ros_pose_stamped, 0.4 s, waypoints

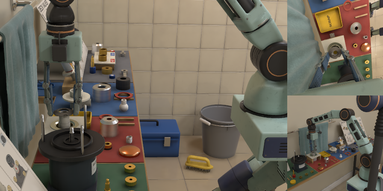R 584 100 109, 0 0 -100, -100 -1 0, 48. Base. Camera 466 1103 521, -7 -93 -36, -100 7 3
pose: {position: {x: 0.5836, y: 0.0996, z: 0.1088}, orientation: {x: -0.712, y: 0.702, z: 0.000, w: 0.001}}
gripper: {position: 0.0484}
base: {forward: 0.0000, left: 0.0000, turn_left: 0.000}

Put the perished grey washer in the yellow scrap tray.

pose: {position: {x: 0.5834, y: 0.0602, z: 0.1367}, orientation: {x: -0.712, y: 0.702, z: 0.001, w: 0.000}}
gripper: {position: 0.0343}
base: {forward: -0.0007, left: 0.0002, turn_left: 0.000}
